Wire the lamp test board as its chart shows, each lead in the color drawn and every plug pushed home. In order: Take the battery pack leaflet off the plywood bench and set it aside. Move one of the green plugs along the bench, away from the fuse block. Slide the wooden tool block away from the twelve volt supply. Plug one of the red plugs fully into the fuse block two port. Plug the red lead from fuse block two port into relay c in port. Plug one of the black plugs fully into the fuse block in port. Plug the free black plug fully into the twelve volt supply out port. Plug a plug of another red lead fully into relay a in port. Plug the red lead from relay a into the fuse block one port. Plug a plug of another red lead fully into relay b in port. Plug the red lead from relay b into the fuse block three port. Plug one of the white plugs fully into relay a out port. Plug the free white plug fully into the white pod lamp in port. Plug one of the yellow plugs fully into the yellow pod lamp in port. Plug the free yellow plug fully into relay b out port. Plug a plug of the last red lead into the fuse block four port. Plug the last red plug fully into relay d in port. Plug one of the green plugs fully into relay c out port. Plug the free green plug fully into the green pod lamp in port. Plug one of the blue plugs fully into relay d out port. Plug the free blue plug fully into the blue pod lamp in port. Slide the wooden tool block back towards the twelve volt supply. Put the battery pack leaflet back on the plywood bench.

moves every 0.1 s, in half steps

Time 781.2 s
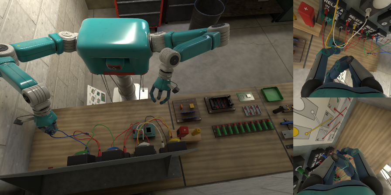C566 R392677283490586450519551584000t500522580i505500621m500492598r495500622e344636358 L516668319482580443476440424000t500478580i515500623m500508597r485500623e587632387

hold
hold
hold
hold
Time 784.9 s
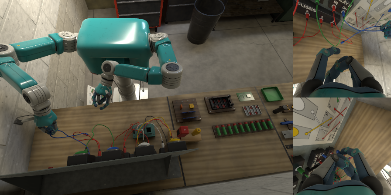C566 R392677283490586450519551584000t500522580i505500621m500493598r495500622e344636358 L438687318464563431471422445000t500478580i515500623m500508598r485500623e527645339

L411544488485494507500
L419546477482488507500
L425544466480482509500
L437538455480478509500
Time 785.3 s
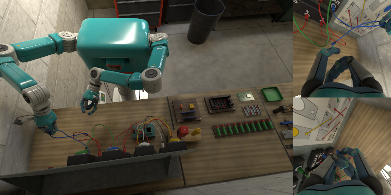C566 R392677283490586450519551584000t500522580i505500621m500492597r495500622e344636358 L420696313467551421480414453000t500478580i515500623m500508598r485500623e506654338

L449534453482478507500
L463528450486482506500
L474522449490486504500
L485514461493492501500
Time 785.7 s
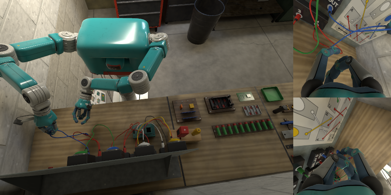C566 R392677283490586450519551584000t500522580i505500621m500493598r495500622e344636358 L411703301477541412490409460000t500478580i515500623m500507598r485500623e493663341

L493508473496494501500
L496502484
hold
L500498500
